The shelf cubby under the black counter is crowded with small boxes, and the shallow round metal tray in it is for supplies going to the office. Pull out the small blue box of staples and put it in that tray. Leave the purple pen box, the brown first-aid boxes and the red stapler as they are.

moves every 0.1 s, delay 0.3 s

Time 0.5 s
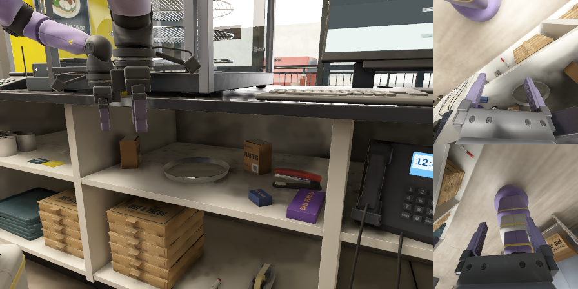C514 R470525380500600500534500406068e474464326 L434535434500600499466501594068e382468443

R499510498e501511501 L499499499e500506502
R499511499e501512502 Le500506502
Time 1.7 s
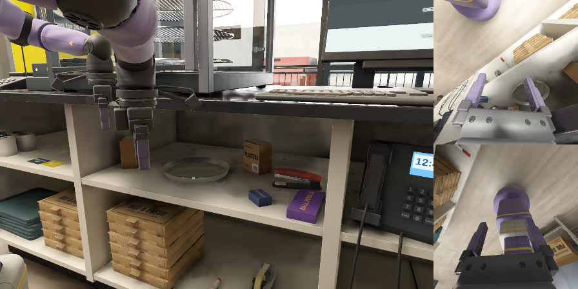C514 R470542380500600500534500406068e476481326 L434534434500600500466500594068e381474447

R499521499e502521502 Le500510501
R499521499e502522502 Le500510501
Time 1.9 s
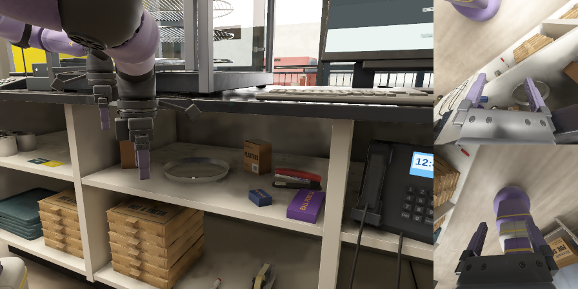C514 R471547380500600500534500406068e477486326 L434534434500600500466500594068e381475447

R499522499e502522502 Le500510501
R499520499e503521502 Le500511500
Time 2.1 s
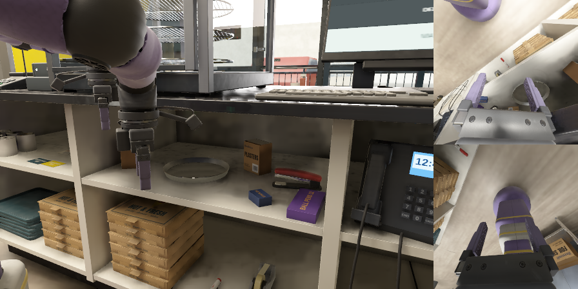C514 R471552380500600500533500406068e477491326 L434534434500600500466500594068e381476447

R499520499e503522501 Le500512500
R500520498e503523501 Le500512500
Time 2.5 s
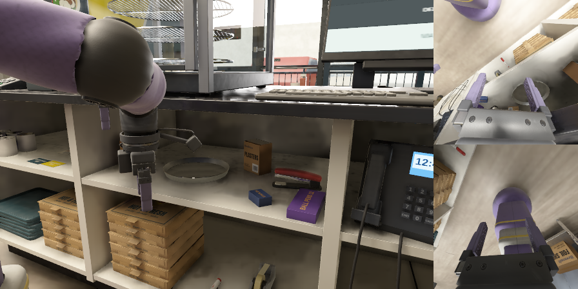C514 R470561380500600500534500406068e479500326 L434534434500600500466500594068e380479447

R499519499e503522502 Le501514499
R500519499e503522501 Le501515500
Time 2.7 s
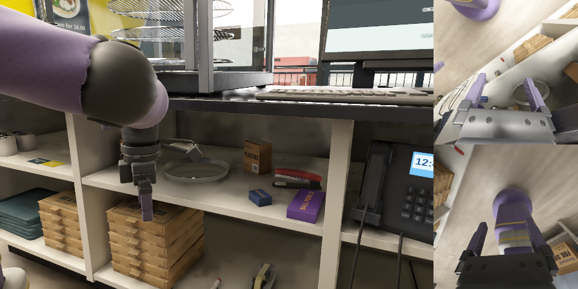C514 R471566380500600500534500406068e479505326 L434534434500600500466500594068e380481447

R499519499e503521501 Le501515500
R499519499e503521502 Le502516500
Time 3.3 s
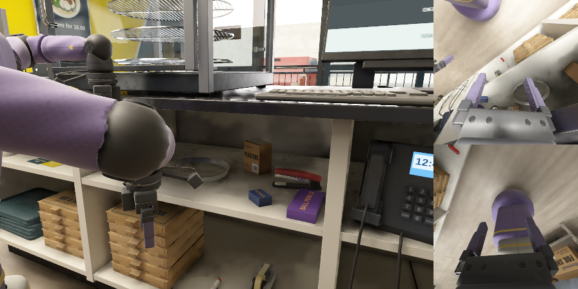C514 R471580380500600500534500406068e482520327 L434534434500600500466500594068e379488446

R500517499e504521501 L499501499e504517500
R499516499e504520501 Le504516500
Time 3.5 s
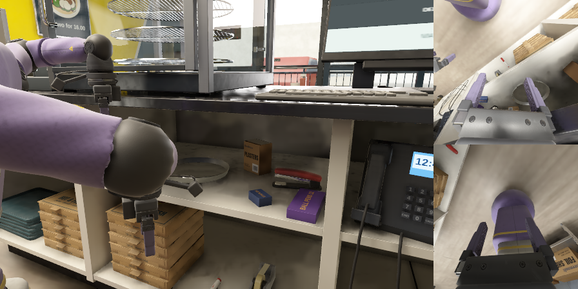C514 R470584380500600500534500406068e483524327 L435534434500600500466500594068e379491446

R499515499e504519501 Le504513500
R499514499e503517501 Le503510499
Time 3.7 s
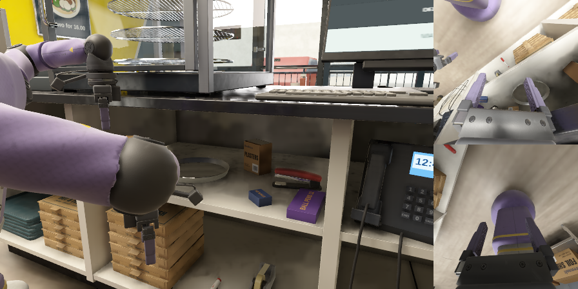C514 R471588380500600500534500406068e484529327 L435534434500600500466500594068e380494445

R500513499e503515501 L498500499e503508499
R500511499e502513501 Le503506499
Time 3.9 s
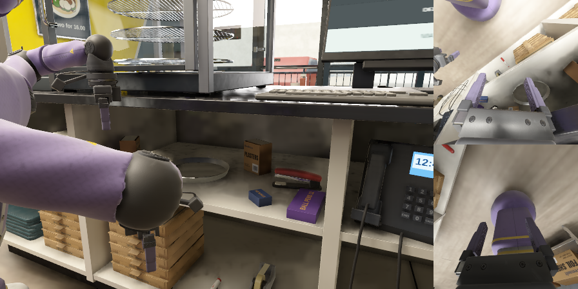C514 R471592380500600500534500406068e485534327 L435535434500600500466500594068e380498445

R499510499e502512501 Le503505499
R499509499e502510501 Le503504499
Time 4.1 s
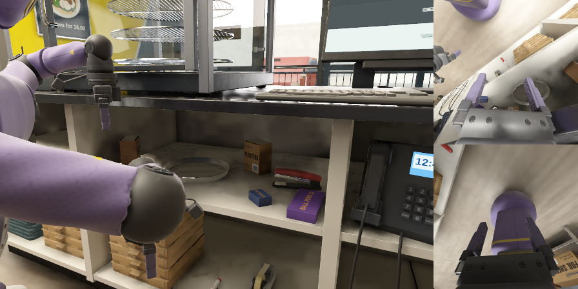C514 R470594380500600500534500406068e485537327 L435534434500600500466500594068e381500445

R500508499e501509501 L499501499e503503499
R500506499e501508501 Le502503499
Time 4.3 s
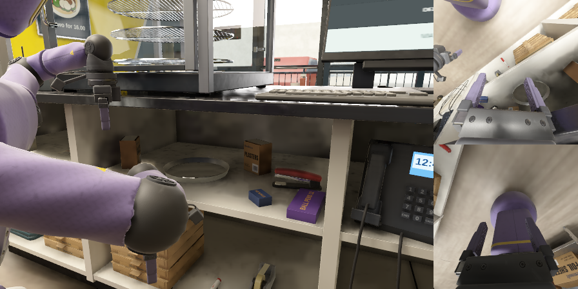C514 R471598380500600500534500406068e486540327 L434534434500600500466500594068e381501444

R499505499e501506501
R499503499e500504501
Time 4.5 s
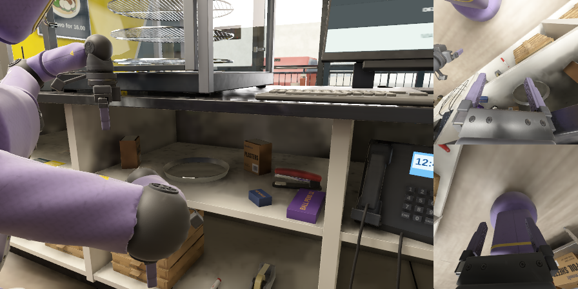C514 R470600380500600500534500406068e486543327 L434535434500600499466501594068e381502444

Re500503500
hold
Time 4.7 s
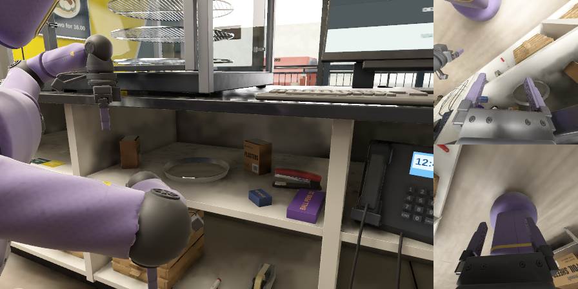C514 R471601380500600500534500406068e487544328 L435535434500600500466500594068e381503444

hold
hold
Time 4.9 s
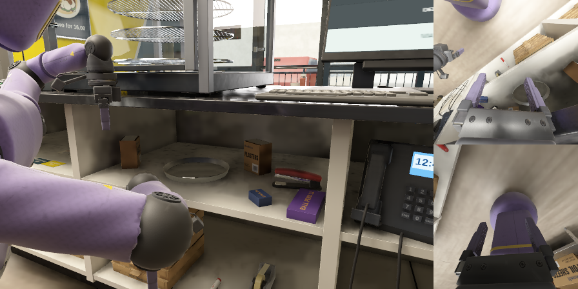C514 R471602380500600500534500406068e487545328 L435535434500600500466500594068e381503443

L504505496499493496500
L510510494498486491500
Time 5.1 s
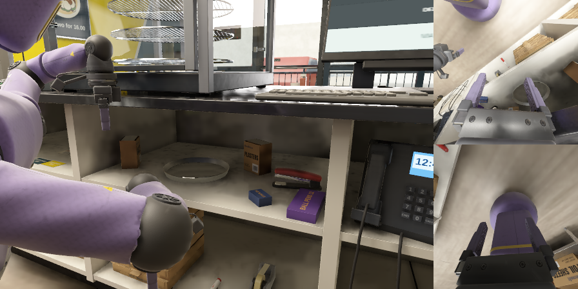C514 R471602380500600500534500406068e487545328 L435535434500600499466500594068e381503443

L515515492496479488500
L519518491494474485500e495512502
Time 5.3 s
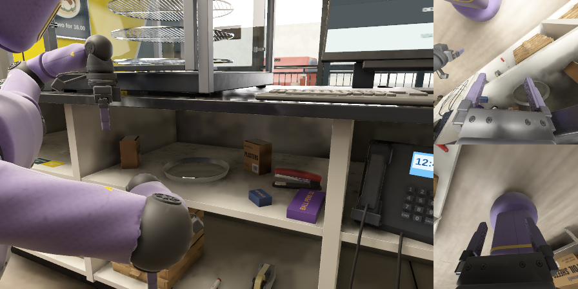C514 R471602380500600500534500406068e487545327 L435535434501600499465501594068e381503443

L521519492492472484500e493507499
L522518494491471485500e494502498
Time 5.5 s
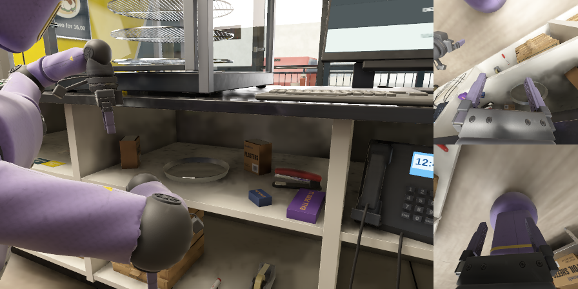C514 R471602380500600500534500406068e487545328 L438538433509600498453506588068e381506444

L522517495489472486500
L522517496487472487500
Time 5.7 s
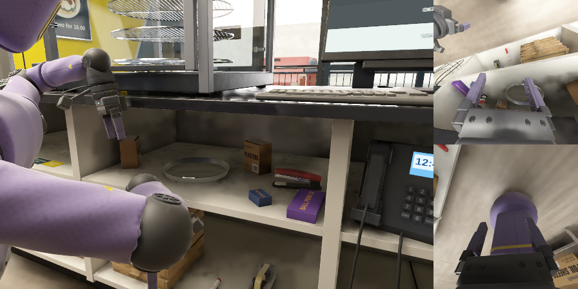C514 R471602380500600500534500406068e487545328 L443542431521598496437517576068e380508444

L523516497486472487500
L524516498485473487500
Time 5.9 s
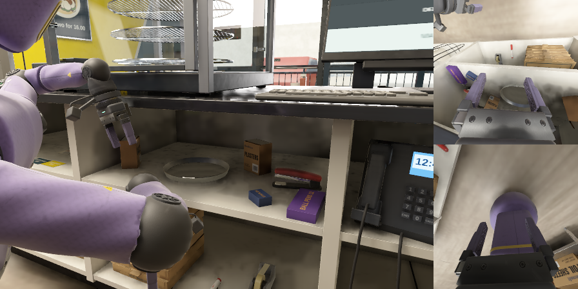C514 R470602380500600500534500406068e487545328 L448547430533594495424529559068e378509444

L524516500483473488500
L525516501482474489500
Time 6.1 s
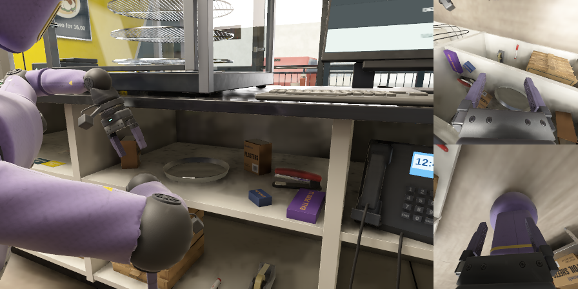C514 R471602380500600500534500406068e487545328 L453551429543590493417542538068e377509444

L527515502482474490500
L529515503481474491500
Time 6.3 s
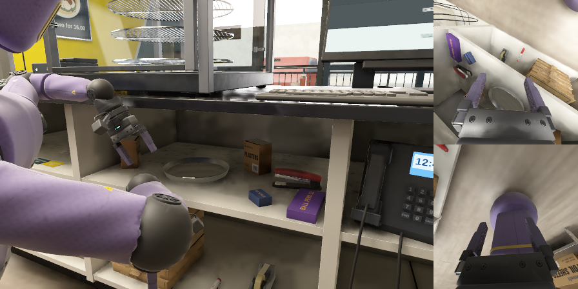C514 R471602380500600500534500406068e487545328 L459554429552585493416553515068e379510444

L532516504481474491500
L534516505481474491500
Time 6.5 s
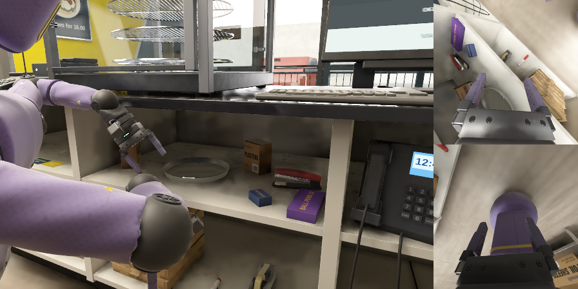C514 R471602380500600500534500406068e487545328 L465558430560579492420560490068e381512446

L537515506481474491500
L541514507480474492500
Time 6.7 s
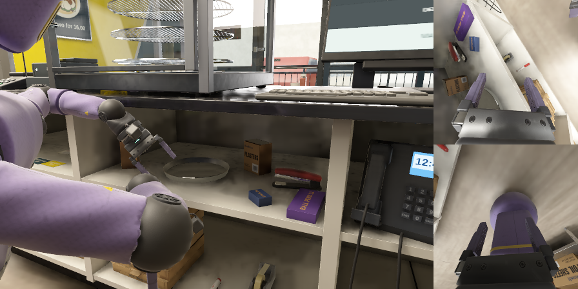C514 R471602380500600500534500406068e487545328 L472562431567574493428561466068e385518449

L545514509481473492500
L547514509481473493500
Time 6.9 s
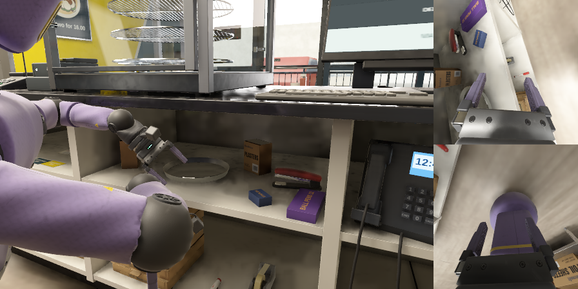C514 R471602380500600500534500406068e487545328 L480565432572569496441559444068e390527451

L548512509481473493500
L549512509481473493500
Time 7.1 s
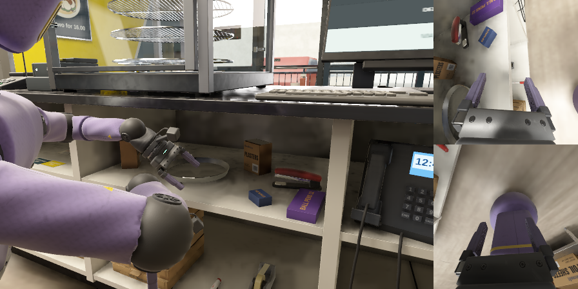C514 R471602380500600500534500406068e487545328 L490568434576564500457551425068e398537451

L549511509481473493500
L546510507481474494500
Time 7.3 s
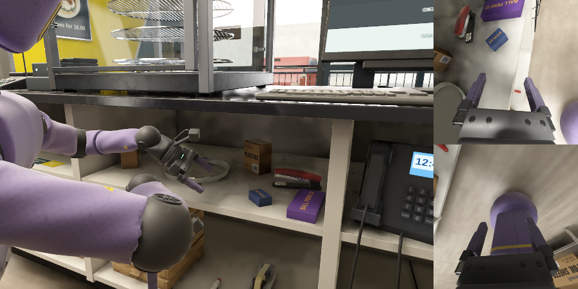C514 R471602380500600500534500406068e487545328 L501572436579561507476540412068e407548448

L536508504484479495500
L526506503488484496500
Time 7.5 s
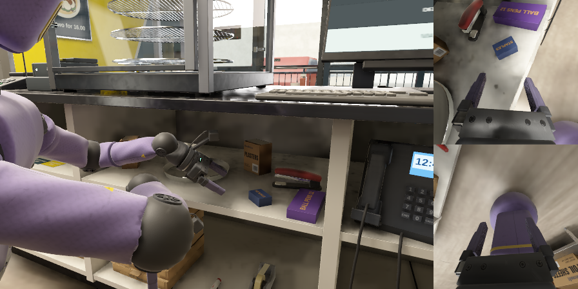C514 R471602380500600500534500406068e487545328 L512574438580559514497527404068e417556443

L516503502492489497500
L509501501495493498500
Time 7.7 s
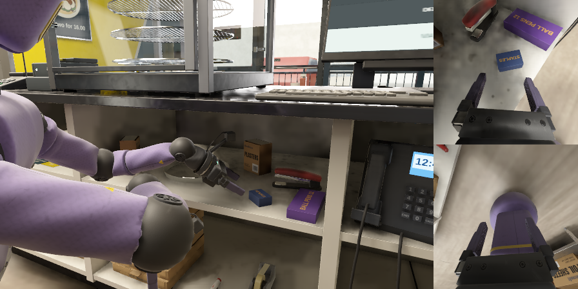C514 R471602380500600500534500406068e487545328 L522577440579558520515513402068e427560436

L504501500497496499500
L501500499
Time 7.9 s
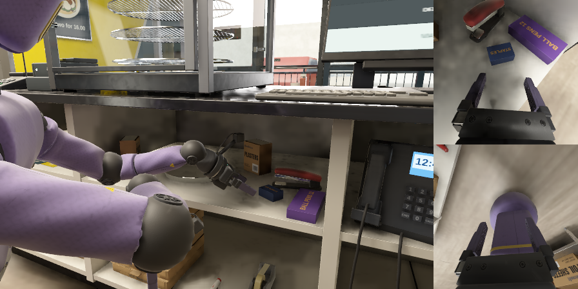C514 R471602380500600500534500406068e487545328 L527578441578558523525504403068e434561431

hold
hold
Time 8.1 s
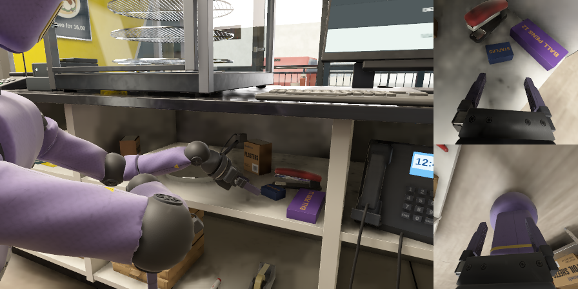C514 R471602380500600500534500406068e487545328 L529578441578558524530500404068e436560429

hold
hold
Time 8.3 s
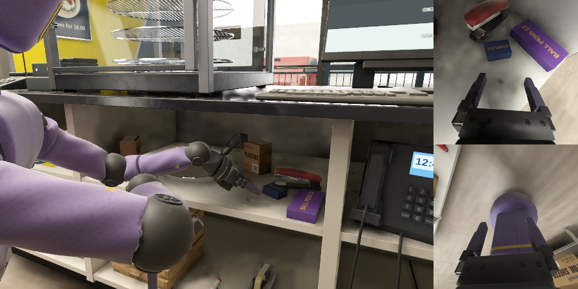C514 R471602380500600500534500406068e487545328 L530578441578558525530500405068e437561429

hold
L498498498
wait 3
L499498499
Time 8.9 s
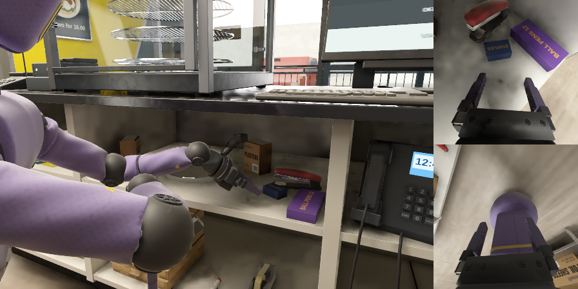C514 R471602380500600500534500406068e487545328 L529578441578558525530500405068e437561429

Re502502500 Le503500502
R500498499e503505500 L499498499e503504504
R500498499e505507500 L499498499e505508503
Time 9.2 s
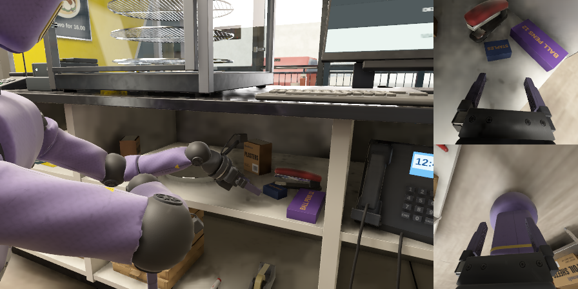C514 R471602380500600500534500406068e487545328 L529578441578558525530500405068e437561429

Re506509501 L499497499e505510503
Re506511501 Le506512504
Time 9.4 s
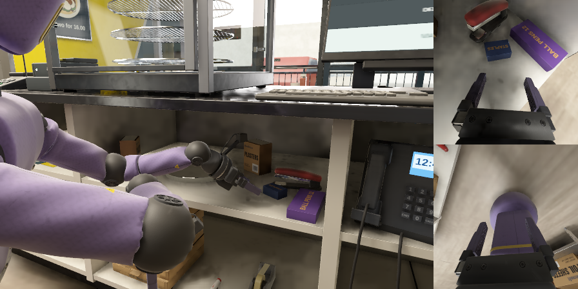C514 R470602380500600500534500406068e487546328 L529578441578558525530500405068e437561429

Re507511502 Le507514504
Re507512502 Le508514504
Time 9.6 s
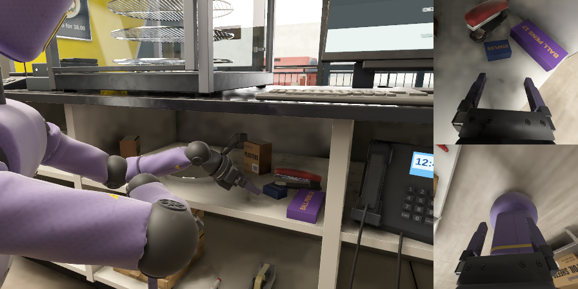C514 R471602380500600500534500406068e488547328 L529578441578558525530500405068e437563431

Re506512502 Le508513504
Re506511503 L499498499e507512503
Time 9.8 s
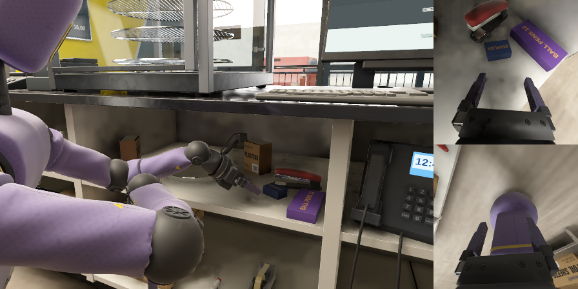C514 R471602380500600500534500406068e490549328 L529578441578558525530500405068e438565432

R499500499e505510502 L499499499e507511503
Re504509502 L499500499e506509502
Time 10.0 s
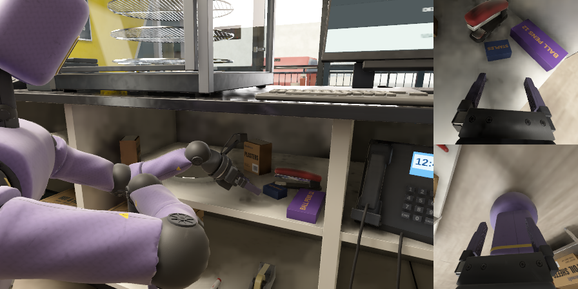C514 R471602380500600500534500406068e491552328 L529578441578558525530500405068e439569433

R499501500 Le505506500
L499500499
